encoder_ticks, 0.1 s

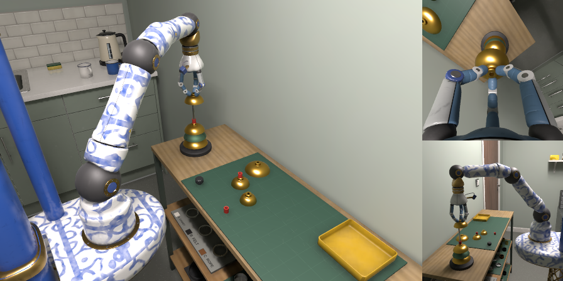R joints -20 33 19 59 -11 89 -64, 524 270 271, 1 0 -100, -17 99 0, 17, tips 0 -18 146, 13 7 146, -14 8 146. Torso joints 517. Base. Camera -51 -680 706, 49 71 -51, 81 -58 -3
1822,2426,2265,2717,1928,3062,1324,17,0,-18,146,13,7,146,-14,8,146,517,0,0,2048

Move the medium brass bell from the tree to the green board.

1889,2336,2258,2849,1959,3022,1318,2,0,-9,141,0,0,139,0,0,139,517,0,0,2048
